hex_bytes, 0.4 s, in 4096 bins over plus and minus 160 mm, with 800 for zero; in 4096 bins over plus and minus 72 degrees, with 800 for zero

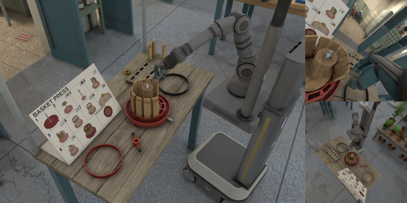R 36 900 1091, 0 100 0, -64 0 77, 28, tips 12 19 105, 18 59 105, 3 59 105. Base. Camera 1108, 0 70 71, 100 0 0

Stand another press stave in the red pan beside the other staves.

540BB182A802800780A76800800800800800800800800800800800800
